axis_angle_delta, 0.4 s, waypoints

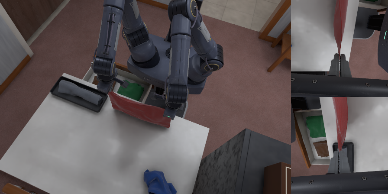R 382 -207 1077, -13 -7 -99, 99 -1 -13, 2. L 381 102 1063, -13 1 -99, -99 0 13, 2. Base. Camera 804 98 1940, -45 -13 -88, -36 93 5

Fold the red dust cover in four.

right position: 5.2 0.0 -3.8; rotation: 0.00 1.00 -0.01 3.1; gripper: 0.0
left position: 4.8 0.0 -3.8; rotation: -0.06 1.00 0.00 3.0; gripper: 0.0
